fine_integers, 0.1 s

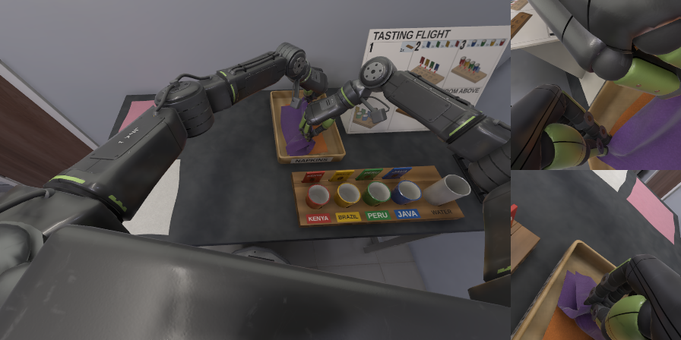R 507 -97 63, 1 -1 -100, -21 98 -1, 0, tips 14 55 118, 21 58 126, 3 57 125, -13 53 122, -28 54 109. L 677 -75 69, 44 10 -89, -21 98 0, 0, tips 14 -44 125, 24 -50 125, 4 -50 127, -13 -47 121, -28 -49 109. Base. Head 10 60. Camera 91 11 538, 49 9 -87, 17 -98 0
50736,-9686,6255,-3367,31171,-116,0,1363,5531,11826,2116,5841,12582,276,5739,12472,-1269,5255,12209,-2780,5448,10922,67658,-7464,6868,-2889,26615,709,0,1379,-4371,12525,2420,-4958,12550,407,-5031,12666,-1265,-4696,12137,-2805,-4911,10875,0,0,0,1744,10476

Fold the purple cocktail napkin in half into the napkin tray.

50843,-10291,5830,-3378,31181,-115,0,2014,7518,10538,1977,3576,11562,448,4816,12030,-1268,5235,12201,-2767,5492,10923,67723,-8017,6314,-2898,26608,682,55,1682,-6677,11623,1997,-3715,12037,449,-4310,12323,-1265,-4692,12139,-2790,-4984,10873,5,-7,2,1728,10473
